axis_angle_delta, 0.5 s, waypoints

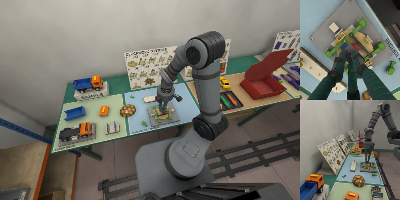R 407 -36 75, 0 0 -100, -100 -2 0, 19. Base. Head -13 54. Camera 11 152 768, 57 -14 -81, -23 -97 0

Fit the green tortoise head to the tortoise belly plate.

position: -0.1 0.0 2.5; rotation: -0.01 0.12 -0.99 0.5; gripper: 1.9
base: 0.0 0.0 0.0
